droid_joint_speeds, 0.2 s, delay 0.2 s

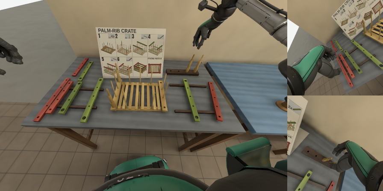R joints 102 59 -81 63 77 -74 19, 625 -469 218, -12 4 -99, 96 -25 -13, 32, tips 15 23 125, 23 70 125, 6 70 125, -10 40 66, -21 39 59. L joints 79 80 -48 110 89 -76 9, 491 332 273, 1 0 -100, -94 34 -1, 39, tips 15 -20 124, 21 -74 125, 4 -74 125, -12 -75 122, -27 -77 109. Torso joints 239. Base. Head -14 44. Camera 135 -19 464, 60 -17 -78, -23 -97 3

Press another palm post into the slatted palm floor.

[-0.08, 0.02, 0.00, 0.01, -0.02, 0.09, 0.00, 0.67, 0.000, 0.000, 0.000, 0.000, 0.000, 0.000, 0.000, 0.000, 0.000, 0.000, 0.000, 0.000, 0.000, 0.000, 0.000, 0.00, 0.00, 0.00, 0.00, 0.00, 0.00, 0.00, 0.59, 0.000, 0.000, 0.000, 0.000, 0.000, 0.000, 0.000, 0.000, 0.000, 0.000, 0.000, 0.000, 0.000, 0.000, 0.000, 0.000, 0.000, 0.000, 0.00, 0.00, 0.00]
